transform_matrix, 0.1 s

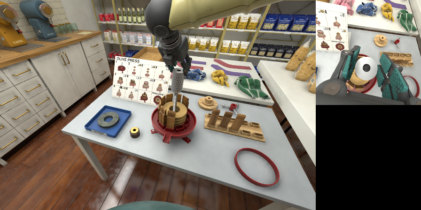R 641 21 1134, 60 -22 -77, -34 -94 1, 48. Head 11 40. Camera 133 15 1352, 75 14 -64, 19 -98 0
matrix: 0.728 -0.341 0.595 0.641 -0.260 -0.940 -0.222 0.021 0.635 0.007 -0.772 1.134; gripper: 0.048
head: 0.186 0.698

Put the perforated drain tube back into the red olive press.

matrix: 0.725 -0.341 0.598 0.641 -0.259 -0.940 -0.222 0.021 0.638 0.007 -0.770 1.103; gripper: 0.038
head: 0.189 0.696
